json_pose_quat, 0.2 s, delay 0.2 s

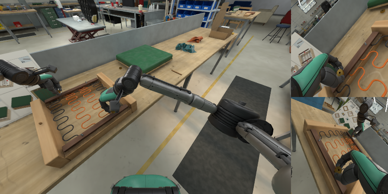R 416 152 96, 1 3 -100, 23 97 3, 17, tips 14 29 125, 23 60 125, 7 62 125, -10 43 56, -22 42 51. L 545 489 94, 2 1 -100, -91 -42 -3, 17, tips 15 -31 124, 24 -61 125, 5 -64 125, -10 -43 56, -22 -42 51. Base. Head 0 38. Camera 154 0 466, 68 0 -73, 0 -100 0
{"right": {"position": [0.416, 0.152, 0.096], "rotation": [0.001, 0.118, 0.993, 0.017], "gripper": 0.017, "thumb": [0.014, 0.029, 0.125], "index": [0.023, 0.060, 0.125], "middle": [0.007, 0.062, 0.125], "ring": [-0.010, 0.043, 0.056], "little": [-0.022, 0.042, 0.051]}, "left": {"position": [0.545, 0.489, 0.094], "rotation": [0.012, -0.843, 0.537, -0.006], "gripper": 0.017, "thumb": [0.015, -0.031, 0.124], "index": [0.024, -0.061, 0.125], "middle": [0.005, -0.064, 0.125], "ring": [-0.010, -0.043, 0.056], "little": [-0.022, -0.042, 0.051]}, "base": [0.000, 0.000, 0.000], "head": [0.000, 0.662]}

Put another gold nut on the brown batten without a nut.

{"right": {"position": [0.417, 0.153, 0.089], "gripper": 0.002, "thumb": [0.016, 0.044, 0.120], "index": [0.022, 0.054, 0.123], "middle": [0.006, 0.054, 0.122], "ring": [-0.011, 0.043, 0.056], "little": [-0.021, 0.041, 0.051]}, "left": {"position": [0.545, 0.490, 0.087], "gripper": 0.002, "thumb": [0.016, -0.044, 0.120], "index": [0.023, -0.058, 0.124], "middle": [0.006, -0.055, 0.121], "ring": [-0.010, -0.043, 0.055]}}
